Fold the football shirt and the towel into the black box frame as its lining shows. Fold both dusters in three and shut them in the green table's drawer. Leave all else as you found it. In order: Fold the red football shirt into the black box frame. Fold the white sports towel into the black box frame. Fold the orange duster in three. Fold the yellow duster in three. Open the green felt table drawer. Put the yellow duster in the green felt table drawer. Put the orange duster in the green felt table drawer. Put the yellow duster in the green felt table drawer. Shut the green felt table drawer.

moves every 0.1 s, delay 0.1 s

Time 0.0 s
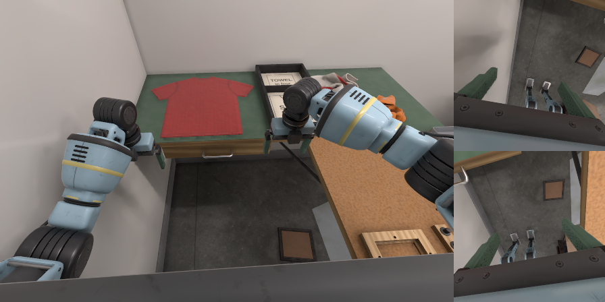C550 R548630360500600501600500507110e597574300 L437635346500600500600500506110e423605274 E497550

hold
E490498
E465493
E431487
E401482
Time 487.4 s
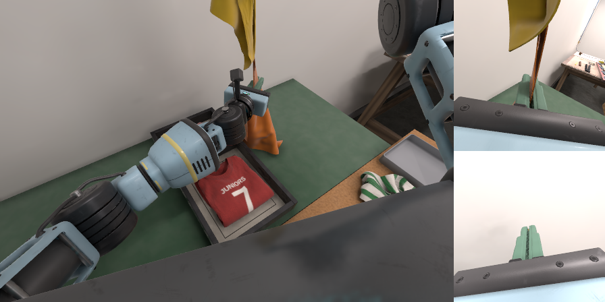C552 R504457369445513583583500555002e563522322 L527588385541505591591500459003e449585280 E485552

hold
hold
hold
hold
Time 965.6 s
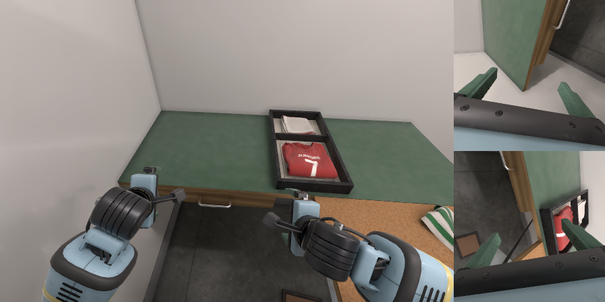C542 R545622326496568573506427568110e619597257 L454617337492569572495572431110e421626248 E505542

R517487493
R505496498
hold
L500500500
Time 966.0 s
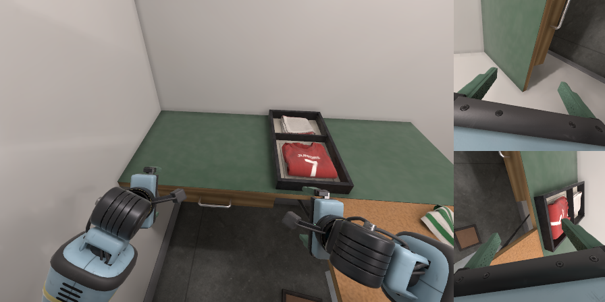C542 R551618323499568573506427568110e623594255 L454617337492569572495572431110e421626248 E505542

hold
hold
hold
hold
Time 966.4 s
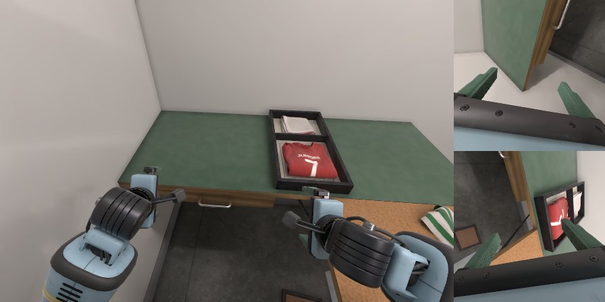C542 R551618323499568573506427568110e623594256 L454617337492569572495572431110e421626248 E505542

hold
hold
hold
hold
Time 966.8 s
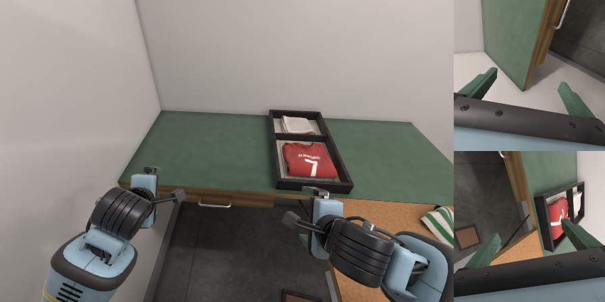C542 R551618323499568573506427568110e623594256 L454617337492569572495572431110e421626248 E505542

done
